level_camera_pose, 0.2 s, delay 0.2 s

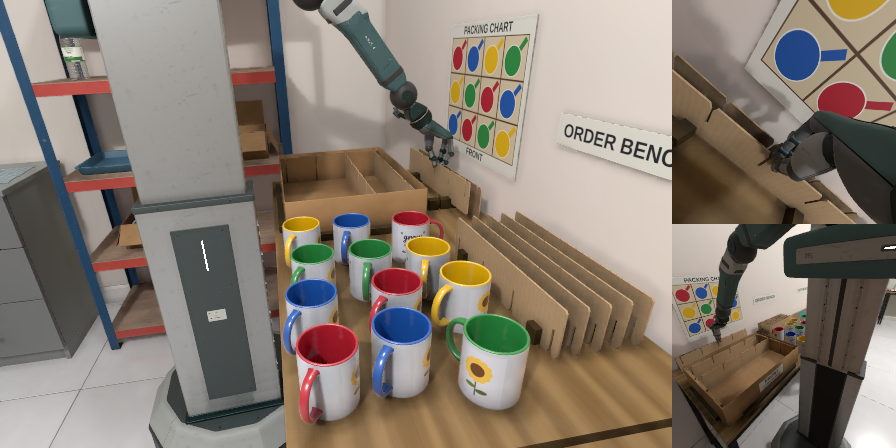R 291 340 1187, 1 100 0, 99 -1 16, 0, tips 14 41 124, 21 53 126, 3 53 124. Base. Camera 442, -2 41 91, 100 5 0
R573585547501600500599499516000t500500500i500500500m500500500 B500500500

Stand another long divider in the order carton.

R573565547500600500599499516000t506537479i498473485m502489494
